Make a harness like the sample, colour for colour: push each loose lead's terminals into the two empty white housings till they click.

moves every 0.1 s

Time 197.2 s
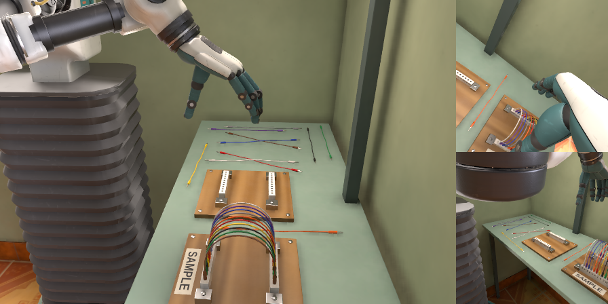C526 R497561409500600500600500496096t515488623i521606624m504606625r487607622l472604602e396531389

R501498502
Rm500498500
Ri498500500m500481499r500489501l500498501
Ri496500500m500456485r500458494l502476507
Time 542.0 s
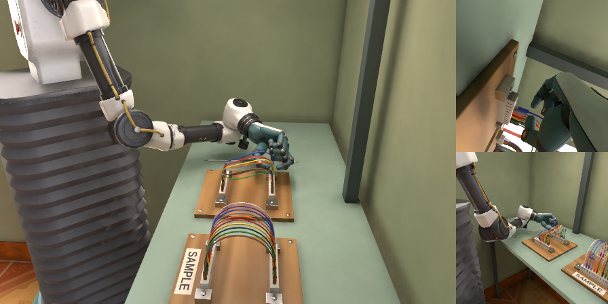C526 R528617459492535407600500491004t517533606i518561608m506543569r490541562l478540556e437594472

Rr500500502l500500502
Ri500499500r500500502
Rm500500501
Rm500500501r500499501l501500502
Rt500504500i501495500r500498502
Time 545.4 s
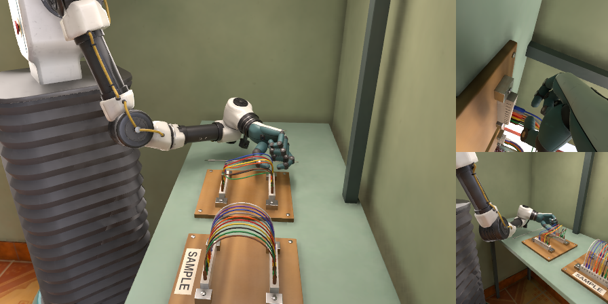C526 R528617460491536407600500490008t518530607i518564608m506544571r490540565l479539559e437594473

R500487522502500501500t500500499m500500502
R500486525504500503500m500500502
R498491524507500506500i500499500m500500502
R496498522509500509500
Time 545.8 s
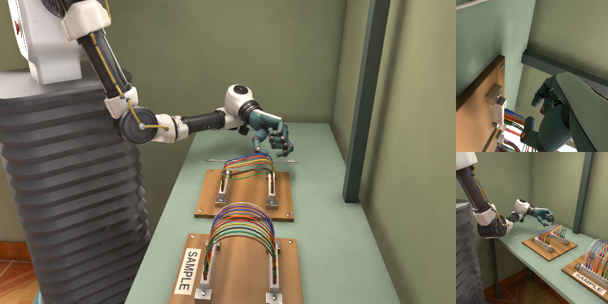C526 R528613470489541409599505490009t518530606i518564608m506544573r490540566l479539559e439594480

R494505521512500511500m500499501
R493508520514499512500
R493508521514497513500
R493509523514496513500
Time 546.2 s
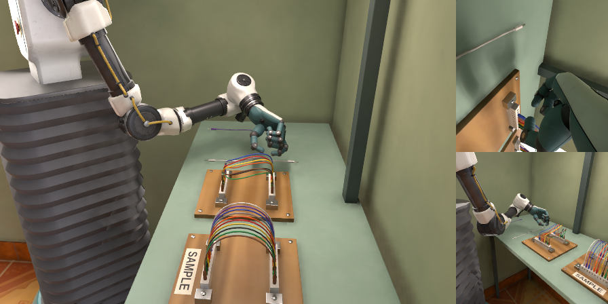C526 R525617478483554418597523495008t518530606i518563608m506543574r490540566l479539559e440594485

R492508525514495513500
R492506526514495512500
R492505528514494512500
R491504529514492512500
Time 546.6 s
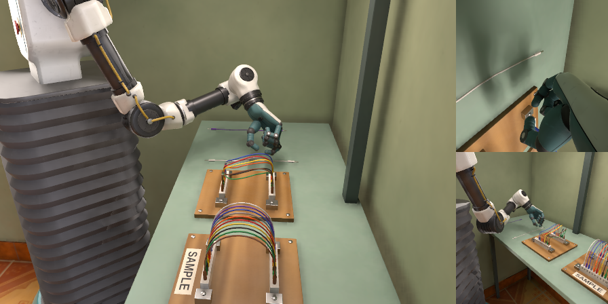C526 R522621489478566428591540508008t518530606i518563608m506543574r490540566l479539559e442593489

R491502529514491511500
R491501529513491511500
R491499529513490510500
R490498530513490510500
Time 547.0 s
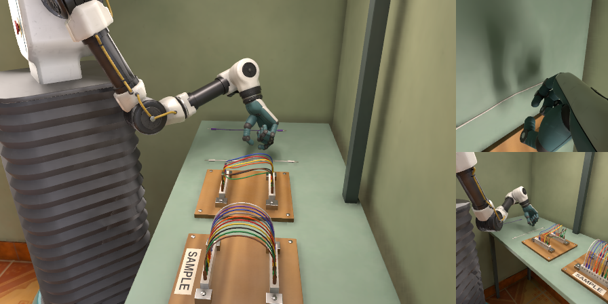C526 R519622500476574437583549526008t518530606i518563608m506543574r490540566l479539559e443592493

R490498531513489510500
R490499530513488510500
R490500529512488509500
R490502530512488509500
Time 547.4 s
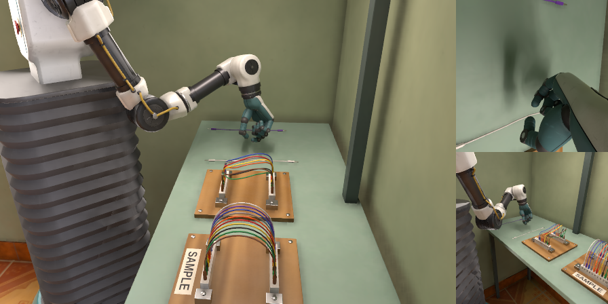C526 R515623514475581448568554550008t518530606i518563608m506543574r490540566l479539559e444592496

R489503530512487508500
R488502530513487508500
R488501530513487508500
R488500530513487508500
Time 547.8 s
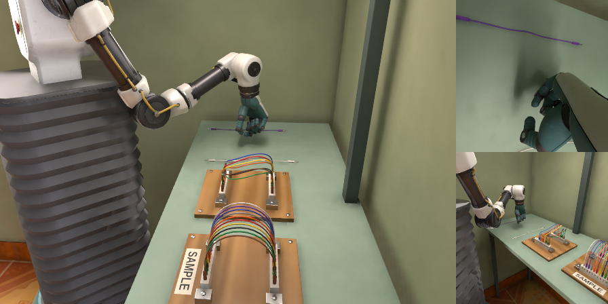C526 R511625527474587457550550571008t518530606i518563608m506543574r490540566l479539559e444591499

R487499530513487507500
R486497530513487506500
R486495530513487506500
R486494529513487506500
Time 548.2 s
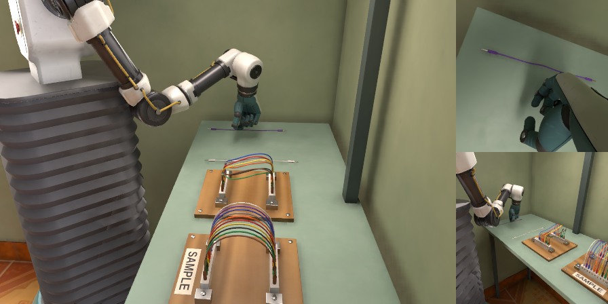C526 R506624540472591468531540586008t518530606i518563608m506543574r490540566l479539559e445590502

R485493529514487506500
R485492529514487506500
R484490528514487505500
R484489527514488505500
